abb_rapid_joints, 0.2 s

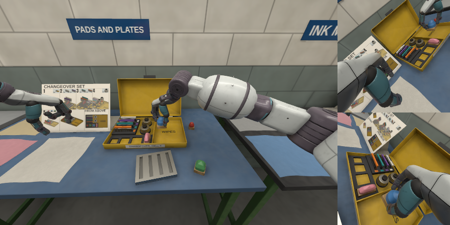R joints 119 32 -76 101 71 -68 27, 781 44 963, 1 0 -100, 74 67 0, 43, tips 22 25 153, 30 91 155, 6 86 154. L joints 91 86 -40 113 90 -69 6, 652 470 1026, 1 0 -100, -94 35 -1, 39, tips 21 -17 153, 21 -99 155, 8 -54 93. Torso joints 325. Base. Camera 257 0 1302, 88 0 -48, 0 -100 0
T_ROB_R: MoveAbsJ [118.6,32.2,-76.2,101.0,70.9,-68.2,27.2], vmax, fine, tool0;
T_ROB_R: g_MoveTo 43.2;
T_ROB_R: Set_thumb [21.5,24.5,153.0];
T_ROB_R: Set_index [30.2,90.6,154.6];
T_ROB_R: Set_middle [5.9,85.6,154.3];
T_ROB_L: MoveAbsJ [90.5,86.0,-40.0,112.9,90.2,-68.8,6.3], vmax, fine, tool0;
T_ROB_L: g_MoveTo 39.3;
T_ROB_L: Set_thumb [21.3,-16.8,153.0];
T_ROB_L: Set_index [21.1,-98.8,154.7];
T_ROB_L: Set_middle [8.4,-54.2,92.5];
Set_torso [325.1];
Set_base [0.0,0.0,0.0];

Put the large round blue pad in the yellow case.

T_ROB_R: MoveAbsJ [118.8,28.8,-76.7,101.9,67.7,-69.5,32.5], vmax, fine, tool0;
T_ROB_R: g_MoveTo 28.3;
T_ROB_R: Set_thumb [22.4,35.6,151.2];
T_ROB_R: Set_index [29.9,83.8,153.4];
T_ROB_R: Set_middle [6.1,81.6,152.9];
T_ROB_L: MoveAbsJ [90.5,86.0,-40.0,112.9,90.2,-68.7,6.3], vmax, fine, tool0;
T_ROB_L: g_MoveTo 39.6;
T_ROB_L: Set_thumb [20.9,-16.6,153.0];
T_ROB_L: Set_index [21.1,-99.0,154.7];
T_ROB_L: Set_middle [8.4,-54.8,92.4];
